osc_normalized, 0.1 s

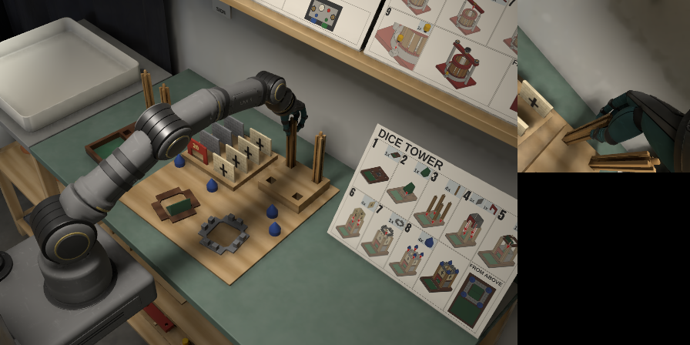R 696 2 162, 0 -1 -100, 100 6 0, 13, tips 12 26 105, 19 51 104, 3 50 102. Base. Camera -201 -800 1119, 51 53 -68, 71 -70 0

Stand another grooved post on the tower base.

[0.000, 0.000, 0.000, 0.000, 0.000, 0.000, 1.00, 0.000, 0.000, 0.000, 0.000, 0.000, 0.000, 0.000, 0.000, 0.000, 0.000, 0.000, 0.000]
